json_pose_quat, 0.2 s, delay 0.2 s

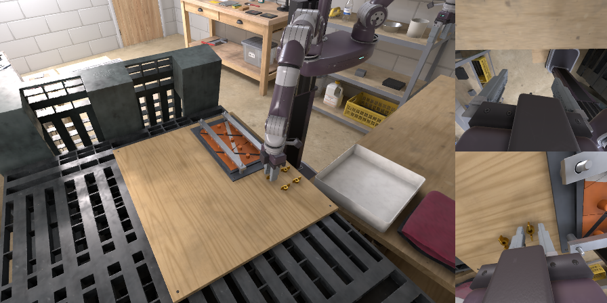R 353 -575 937, 0 0 -100, -99 11 0, 30. L 216 507 1207, 0 0 -100, 0 -100 0, 94. Base. Camera 905 -1067 1672, -66 37 -65, 50 87 -1
{"right": {"position": [0.353, -0.575, 0.937], "rotation": [0.002, -0.666, 0.746, 0.000], "gripper": 0.030}, "left": {"position": [0.216, 0.507, 1.207], "rotation": [0.001, -1.000, 0.000, 0.000], "gripper": 0.094}, "base": [0.000, 0.000, 0.000]}

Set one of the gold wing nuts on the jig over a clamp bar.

{"right": {"position": [0.353, -0.575, 0.929], "rotation": [0.000, -0.666, 0.746, -0.002]}, "left": {"rotation": [0.001, -1.000, 0.000, -0.001]}}
